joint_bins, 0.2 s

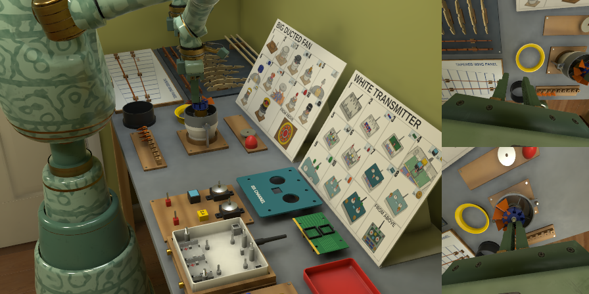R joints 108 11 -131 109 -102 58 -95, 367 -62 141, -1 -1 -100, -17 -99 1, 5. L joints 91 40 -102 115 111 -94 91, 392 151 195, 0 -1 -100, -24 -97 1, 28. Torso joints 445. Base. Camera 1 -1579 859, 24 84 -49, 95 -29 -3

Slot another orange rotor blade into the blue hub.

125 130 132 128 123 131 176 14 128 128 128 128 128 128 128 66 128 128 128 128
